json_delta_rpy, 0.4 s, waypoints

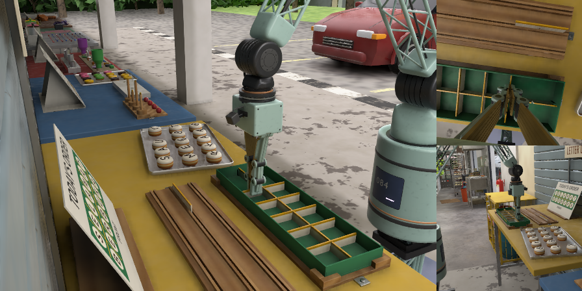R 700 62 36, 0 0 -100, 0 -100 0, 2. Camera 1198 912 532, -39 -85 -36, -91 42 -1

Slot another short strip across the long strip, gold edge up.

{"arm": {"position": {"x": 0.0, "y": 0.0, "z": -2.0}, "grip": 0.11}}
